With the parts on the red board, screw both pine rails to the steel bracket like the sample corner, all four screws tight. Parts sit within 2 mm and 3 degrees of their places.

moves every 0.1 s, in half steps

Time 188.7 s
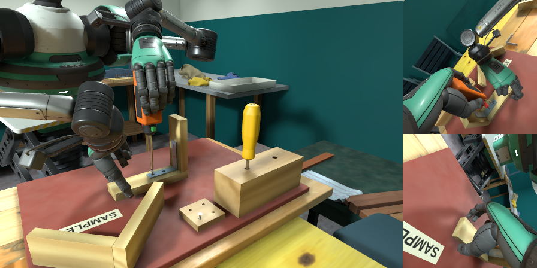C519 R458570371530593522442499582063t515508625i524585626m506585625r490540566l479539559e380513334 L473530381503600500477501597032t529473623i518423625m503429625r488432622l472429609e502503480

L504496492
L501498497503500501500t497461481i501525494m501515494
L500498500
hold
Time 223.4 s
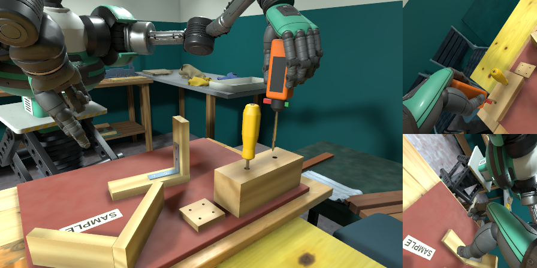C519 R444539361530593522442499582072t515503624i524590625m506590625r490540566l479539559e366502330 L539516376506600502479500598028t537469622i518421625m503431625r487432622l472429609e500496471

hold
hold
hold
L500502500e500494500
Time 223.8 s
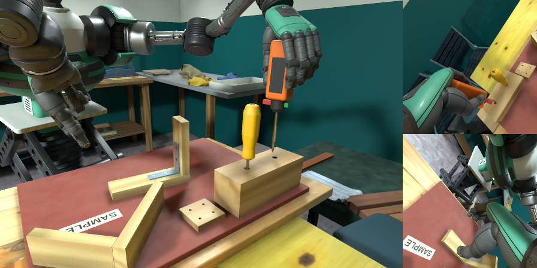C519 R444539361530593522442499582072t515503624i524590625m506590625r490540566l479539559e366502330 L538517376506600501479500598028t537469622i518421625m503431625r487432622l472429609e500497471

L502504499502502499500e498494501
L502502499501504497500
L499504498501506497500
L500502500501506497500
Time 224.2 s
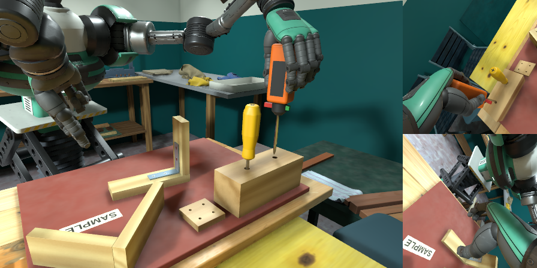C519 R444539361530593522442499582072t515503624i524590625m506590625r490540566l479539559e366502330 L539518376508600502482499598028t537469622i518421625m503431625r487432622l472429609e500496471

L500502500501504497500
hold
hold
hold
L500508500
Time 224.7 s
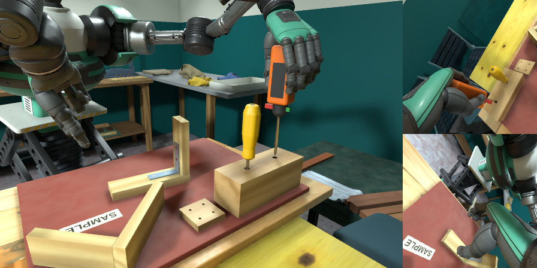C519 R444539361530593522442499582072t515503624i524590625m506590625r490540566l479539559e366501330 L539519376509600503483499599028t537469622i518421625m503431625r487432622l472429609e500496471

L501518502
L501530502
L498538501
L498544501
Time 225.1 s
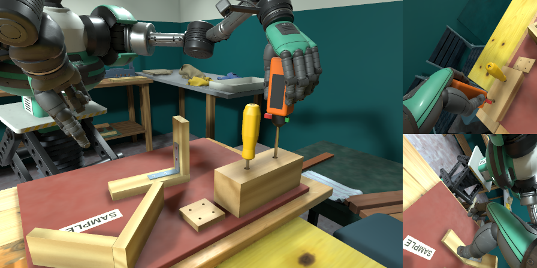C519 R444539361530593522442499582072t515503624i524590625m506590625r490540566l479539559e366501330 L539525376509600503483499599028t537469622i518421625m503431625r487432622l472429609e500500472

L501546502
L501544502
L498538501500502500500
L498522501
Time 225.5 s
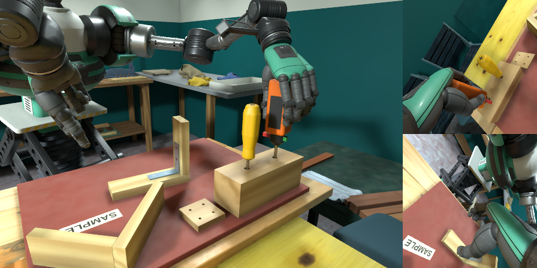C519 R444539361530593522442499582072t515503624i524590625m506590625r490540566l479539559e366501330 L539535376508600503484498599028t537469621i518421625m503431625r487432622l472429609e500505473

hold
Lt492466484m501512495
hold
L498498501t494474490i501520496m501509496
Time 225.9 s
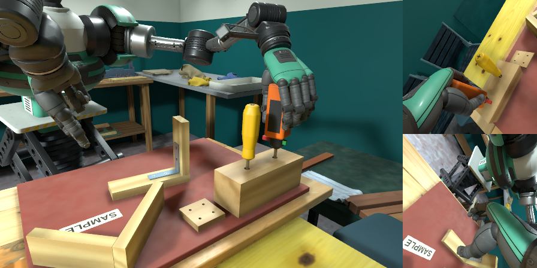C519 R444539361530593522442499582072t515503624i524590625m506590625r490540566l479539559e366501330 L539536376509600503484499599027t537469621i518421625m503431625r487432622l472429609e500505473

Lt497491498i500507499m501503499
Lt500501500i500499500m500499500l500499500
Lt500501500i500499500m500498500r500498500l500498500
Lt500501500i500498500m500498500r500497500l500497500
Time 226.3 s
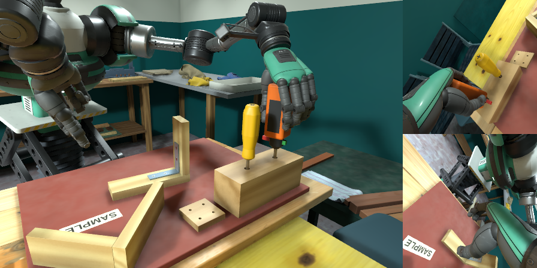C519 R444539361530593522442499582072t515503624i524590625m506590625r490540566l479539559e366501330 L539536376509600503484499599032t538471622i518419625m503429625r487432622l472428609e500505474

Lt500501500i500498500m500498500r500496500l500497500
L500500500t496507501i500495500m501494500r500493500l500494500
Lt489518502i502490500m501490500r500488500l501492500
Lt485522502i502486500m501486500r500486500l500485500
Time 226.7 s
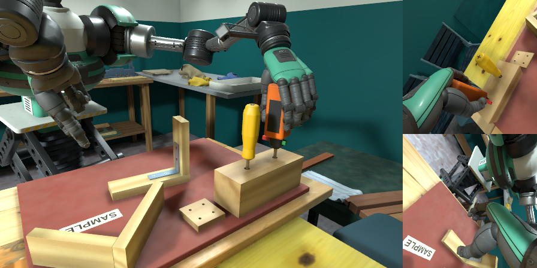C519 R444539361530593522442499582072t515503624i524590625m506590625r490540566l479539559e366501330 L539536376509600503484499599046t534479623i518413625m503423625r487423622l472421609e500505473

Lt485517501i502489500m501488500r500487500l501490500
Lt489508500i501495500
Lt493503500i501501500l500498499
L500496500t496501500i501503500
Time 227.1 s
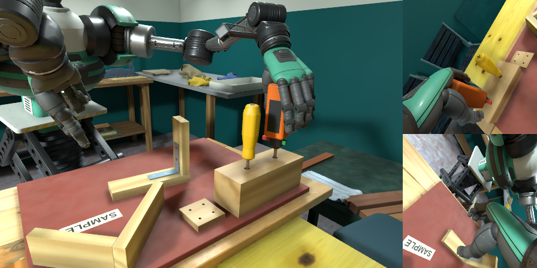C519 R444539361530593522442499582072t515503624i524590625m506590625r490540566l479539559e366502330 L539536376509600503484499599073t518495624i520404626m504411625r487411622l473413610e500505473

L500472500i501504500
L500442500i500504500
L498422501t499500500i500504500
L498416501i500503500e499452485
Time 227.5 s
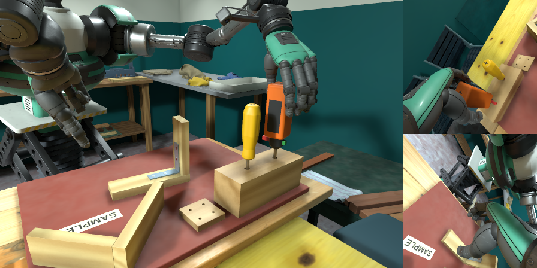C519 R444539361530593522442499582072t515503624i524590625m506590625r490540566l479539559e366501330 L539526376509600503484499599071t516496624i521409626m504411625r487411622l473412610e500501472

L500414500
L498416505
L483426529
L472436552500498500500
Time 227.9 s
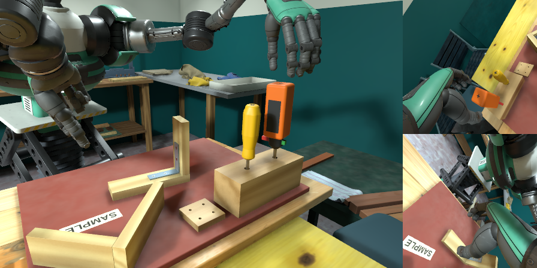C519 R444539361530593522442499582072t515503624i524590625m506590625r490540566l479539559e366501330 L538509378509600503484499599070t515496624i521410626m504411625r487411622l473412610e500492471

L470454558
R499498503 L473470548
L482486528
hold
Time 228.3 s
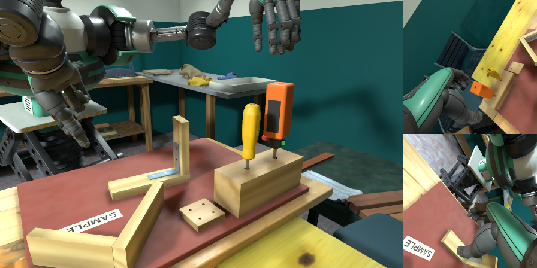C519 R444539361530593522442499582072t515503624i524590625m506590625r490540566l479539559e366501331 L532501388509600502483499599070t515496624i521410626m504411625r487411622l473412610e502492481

hold
hold
hold
hold
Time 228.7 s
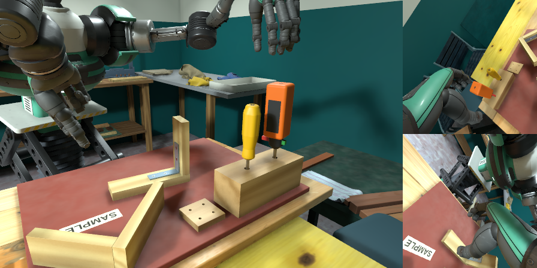C519 R444539361530593522442499582072t515503624i524590625m506590625r490540566l479539559e366501330 L532501388508600503483499599070t515496624i521410626m504411625r487411622l473412610e502492480

hold
L500500500
hold
hold
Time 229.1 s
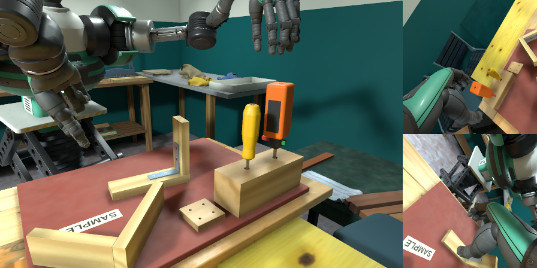C519 R444539361530593522442499582072t515503624i524590625m506590625r490540566l479539559e366501330 L532502388508600503483499599070t515496624i521410626m504411625r487411622l473412610e502492480

hold
hold
hold
hold
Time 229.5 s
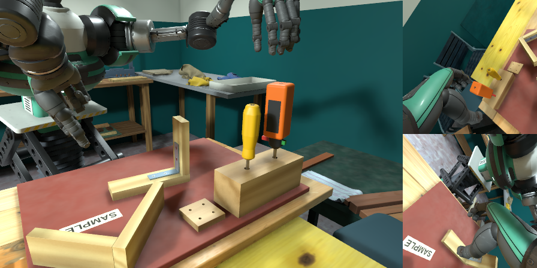C519 R444539361530593522442499582072t515503624i524590625m506590625r490540566l479539559e366501330 L532502388508600503483499599070t515496624i521410626m504411625r487411622l473412610e502492480

done
